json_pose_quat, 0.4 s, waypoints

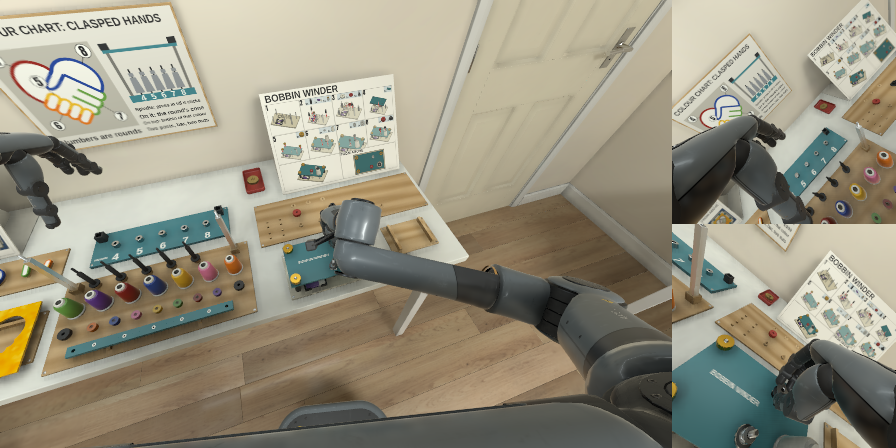R 518 -32 77, 0 0 -100, 97 22 0, 10, tips 17 36 122, 25 63 124, 6 61 124, -14 42 56. L 479 400 324, 0 1 -100, -100 -1 0, 96, tips 17 13 122, 29 -106 123, 6 -107 125, -18 -107 121. Base. Head -5 52. Camera 125 -6 645, 61 -5 -79, -9 -100 0
{"right": {"position": [0.518, -0.032, 0.077], "rotation": [0.000, -0.623, -0.782, 0.001], "gripper": 0.010, "thumb": [0.017, 0.036, 0.122], "index": [0.025, 0.063, 0.124], "middle": [0.006, 0.061, 0.124], "ring": [-0.014, 0.042, 0.056]}, "left": {"position": [0.479, 0.400, 0.324], "rotation": [0.002, -0.709, 0.705, 0.003], "gripper": 0.096, "thumb": [0.017, 0.013, 0.122], "index": [0.029, -0.106, 0.123], "middle": [0.006, -0.107, 0.125], "ring": [-0.018, -0.107, 0.121]}, "base": [0.000, 0.000, 0.000], "head": [-0.086, 0.906]}

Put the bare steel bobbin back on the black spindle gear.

{"right": {"position": [0.518, -0.032, 0.066], "rotation": [0.000, -0.622, -0.783, 0.001], "gripper": 0.000, "thumb": [0.019, 0.059, 0.112], "index": [0.024, 0.049, 0.119], "middle": [0.006, 0.047, 0.117], "ring": [-0.013, 0.042, 0.056]}, "left": {"position": [0.480, 0.400, 0.324]}, "head": [-0.088, 0.905]}
